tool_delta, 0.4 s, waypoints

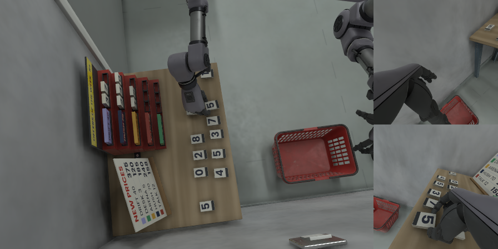R 71 1076 314, 39 92 5, 5 4 -100, 17, tips 14 23 124, 22 67 126, 5 44 72, -11 40 64, -27 38 58. L 549 915 185, -6 98 18, 3 -18 98, 96, tips 15 12 123, 26 -105 124, 5 -106 125, -16 -106 122, -40 -102 103. Base. Camera 1101, 0 98 22, 100 0 0

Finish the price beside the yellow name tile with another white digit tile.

R461490442489451510485t503508499i499491498m500500495r500500495l500500497 L500500499 B500500500
